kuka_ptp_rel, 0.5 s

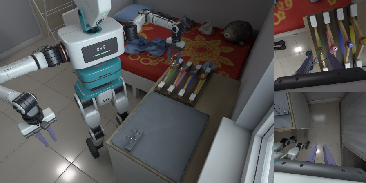R joints 116 77 -107 108 -82 96 -159, 398 -403 1029, 0 0 -100, 17 -99 0, 26. L joints 99 133 -97 124 85 -92 -79, 151 547 942, 0 0 -100, 94 33 0, 62. Torso joints 397. Base. Camera 988 -308 1772, -60 38 -70, 55 84 -2

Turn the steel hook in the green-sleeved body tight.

R: PTP_REL {A1 0.09, A2 0.00, A3 0.08, A4 0.02, A5 0.06, A6 0.14, A7 0.04}
L: PTP_REL {A1 1.93, A2 0.26, A3 -0.45, A4 -0.14, A5 -0.28, A6 -1.38, A7 57.51}
SET_torso({t1 -0.8})
